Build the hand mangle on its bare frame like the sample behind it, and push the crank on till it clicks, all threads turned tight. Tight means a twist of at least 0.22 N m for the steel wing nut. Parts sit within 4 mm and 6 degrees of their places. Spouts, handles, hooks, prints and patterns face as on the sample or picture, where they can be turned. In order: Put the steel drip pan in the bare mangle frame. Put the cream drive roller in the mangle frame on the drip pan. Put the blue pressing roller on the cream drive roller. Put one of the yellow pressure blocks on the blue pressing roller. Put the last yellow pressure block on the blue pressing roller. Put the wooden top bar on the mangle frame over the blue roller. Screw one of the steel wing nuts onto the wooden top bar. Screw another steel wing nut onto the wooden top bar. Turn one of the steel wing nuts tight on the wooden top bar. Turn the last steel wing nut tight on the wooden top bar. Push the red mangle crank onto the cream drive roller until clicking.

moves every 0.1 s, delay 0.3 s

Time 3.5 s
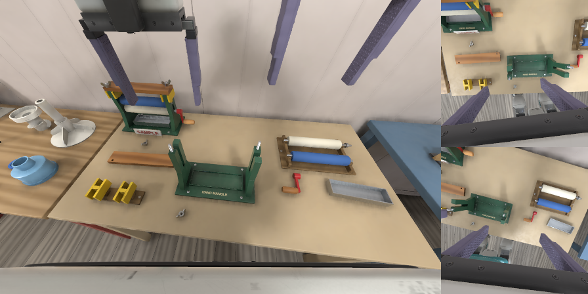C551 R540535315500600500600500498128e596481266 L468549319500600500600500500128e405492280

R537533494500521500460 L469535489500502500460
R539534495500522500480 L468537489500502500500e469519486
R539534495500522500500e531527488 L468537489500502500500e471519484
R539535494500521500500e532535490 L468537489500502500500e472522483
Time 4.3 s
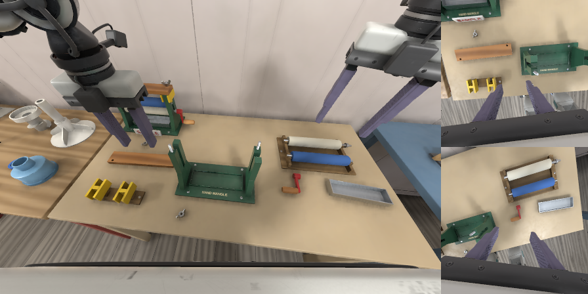C551 R571562311500600500581500442078e622501255 L443578310501600500600499495058e380509269

R539534494500521500500e519536479 L468536488500502500500
R539534494500521499500e515533479 L468537489
R539534495500522499500e512531479 L469536490500502500500
R539535495500522499500 L471533490
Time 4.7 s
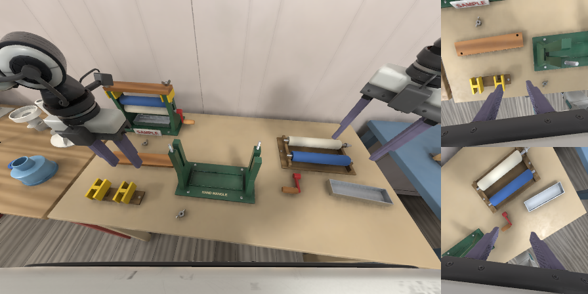C551 R588577309499600500558501419078e631517247 L429594305500600500600500492058e370520258

R539535495500522499500 L478525492500501501500
R539534494500522500500 L485517495500501501500
R539534495500521500500 L492508498
R539535495500521499500
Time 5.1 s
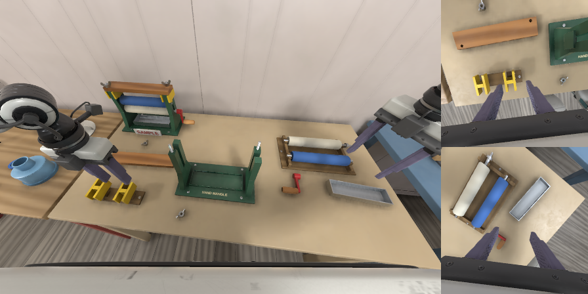C551 R605593306500600500528500404078e636529238 L417608301501600500599499489058e365528248

R538534495500521499500
R536531495500520499500
R527524496500515499500
R518516498501510499500
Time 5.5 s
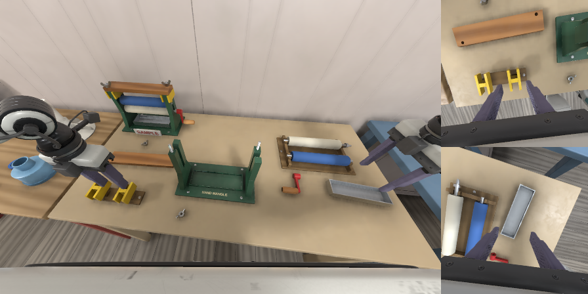C551 R622608304500600500495500400078e637536231 L415610300500600500599500489058e364529246

R509507499501505500500
hold
hold
R499500501
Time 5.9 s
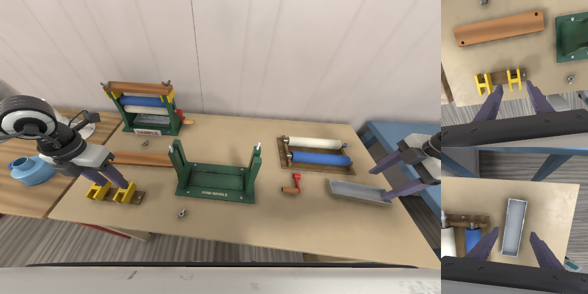C551 R631616303500600500478500402078e637537228 L415610300500600500599500489058e364529246

R499501501
R500506500
R500513500
R500522500
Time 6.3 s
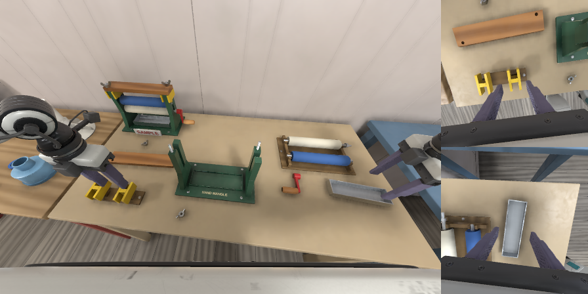C551 R631616303500600500479500402078e637537229 L415610300500600500599500489058e364529246

R499529501
R499530500
R500528500
R500522500e499502508
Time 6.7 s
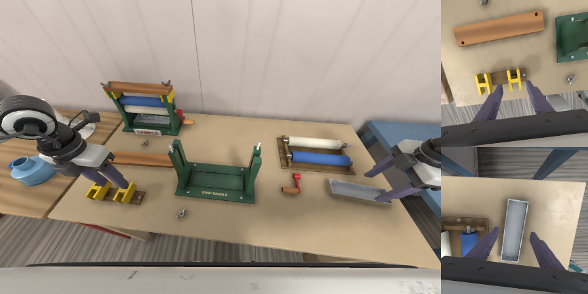C551 R631625303500600500479500402078e637537231 L415610300500600500599500489058e364529246

R500516501500500500460e499504505 Le499502500
R500508501500500500460
R500503500500500500460
R500500500500500500460
